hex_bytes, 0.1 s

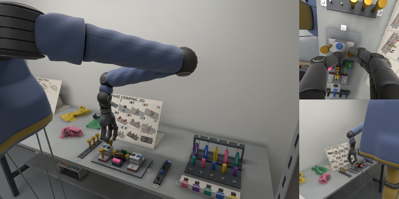R -251 639 955, -1 100 0, 34 0 94, 10, tips 0 -15 173, 15 9 174, -15 26 179. Base. Camera 1543, -1 38 92, 100 3 0

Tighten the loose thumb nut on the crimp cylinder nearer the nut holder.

8188077898018016B0C328008008008008348098007E5800800800800
